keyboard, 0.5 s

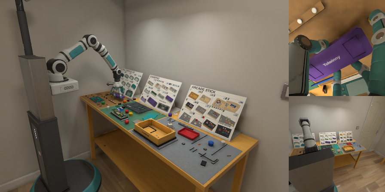R -275 567 1743, 0 100 0, 72 0 69, 61, tips 0 -37 146, 91 -29 145, 23 32 146, -22 32 146, -93 -30 144. Base. Camera 1465, 0 31 95, 100 -1 0

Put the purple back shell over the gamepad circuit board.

> d9 r15 s52 e15 x15 ring -1 -1 0 little 2 1 1
